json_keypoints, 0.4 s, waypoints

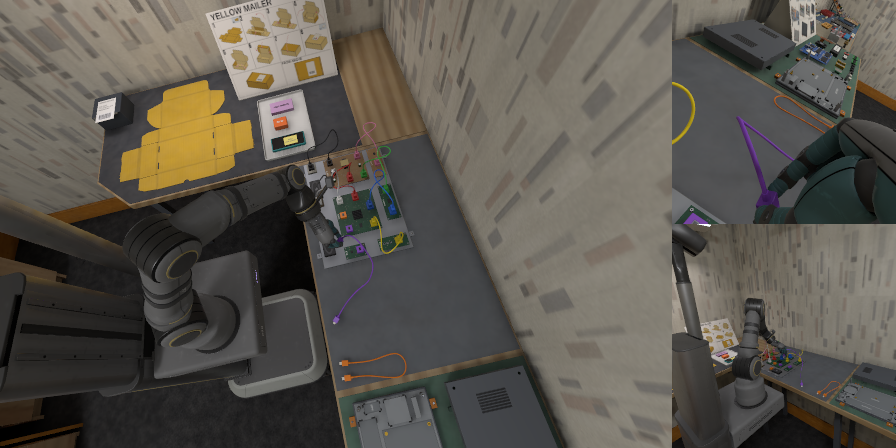R 442 130 136, 35 -2 -93, 0 -100 2, 3, tips 13 28 104, 14 49 105, 5 37 53. Base. Camera 464 -167 903, -3 41 -91, 97 -21 -12
{"arm": {"points": [399.0, 131.4, 247.9, 441.5, 140.8, 135.5, 441.6, 118.3, 135.9], "thumb": [12.8, 28.1, 103.9], "index": [13.7, 49.5, 105.0], "middle": [5.4, 36.9, 53.2]}, "base": [0.0, 0.0, 0.000]}

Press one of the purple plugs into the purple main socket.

{"arm": {"points": [384.5, 188.3, 203.0, 463.3, 196.4, 112.3, 463.0, 176.5, 112.5], "thumb": [14.8, 39.1, 99.9], "index": [15.0, 38.7, 100.7], "middle": [5.4, 37.9, 52.3]}, "base": [-0.1, 0.1, 0.000]}
